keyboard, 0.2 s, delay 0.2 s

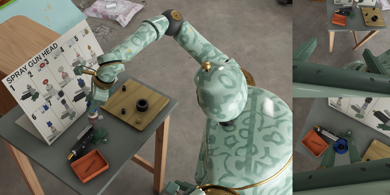R -186 948 793, -39 92 -3, -8 0 100, 29. L 40 809 382, -47 65 60, 79 1 62, 110. Base. Camera 1125, 0 75 66, 100 -1 0

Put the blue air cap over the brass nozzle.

R> f4 x9
